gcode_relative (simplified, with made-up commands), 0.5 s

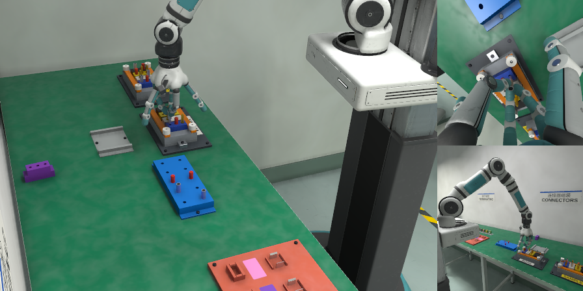R 544 -176 102, 0 0 -100, 24 -97 0, 4, tips 0 -10 145, 89 -29 145, 7 9 146, -6 8 146, -96 -32 142. Base. Camera 797 1233 884, -23 -81 -53, -97 26 3

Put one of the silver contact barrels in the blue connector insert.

G91 G1 X-0.2 Y-0.2 Z-8.5 A0.0 B0.0 C0.0 S18.0
